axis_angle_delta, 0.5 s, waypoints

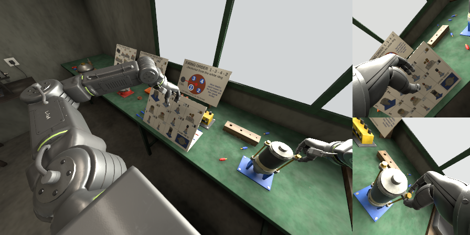R 579 -170 245, 0 0 -100, 96 28 0, 10, tips 12 24 104, 13 55 106, 5 37 62, -8 33 55, -18 33 50. L 454 357 317, 0 0 -100, -98 18 0, 33, tips 12 -16 105, 20 -62 105, 5 -63 106, -8 -34 55, -18 -33 50. Base. Camera 116 53 663, 55 45 -70, 64 -77 0

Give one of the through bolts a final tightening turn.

right position: 0.0 5.0 3.1; rotation: 0.01 0.00 -1.00 5.2; gripper: 1.2; thumb: 0.0 -0.2 0.0; index: 0.0 0.1 0.0; middle: 0.0 0.0 0.0; ring: 0.0 0.0 -0.1; little: 0.0 0.1 -0.1
left position: 0.0 0.0 0.0; rotation: -0.28 0.96 0.06 0.1; gripper: 3.4; thumb: 0.0 0.0 0.0; index: 0.0 0.0 0.0; ring: 0.0 0.0 -0.1; little: 0.0 0.0 0.0
base: 0.0 0.0 0.0
